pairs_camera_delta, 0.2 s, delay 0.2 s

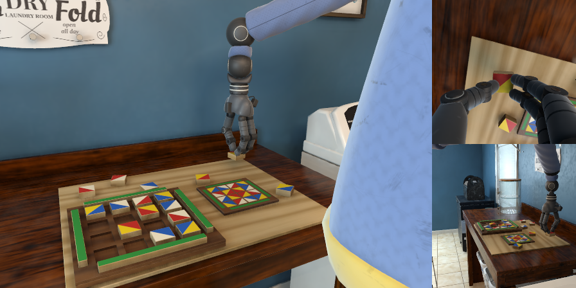R 70 10 1067, -2 96 29, 61 24 -76, 19, tips 0 -20 177, 15 21 178, -15 21 178. Base. Camera 1310, 1 -96 -29

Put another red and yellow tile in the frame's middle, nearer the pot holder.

position x=-39 y=+17 z=-71 rotation rx=-0.3 ry=-14.2 rz=-4.7 grip=-15 thumb thumb_x=+0 thumb_y=+9 thumb_z=-3 index index_x=+0 index_y=-5 index_z=-2 middle middle_x=+0 middle_y=-8 middle_z=-2 | base forward=+0 left=+0 turn_left=+0.0
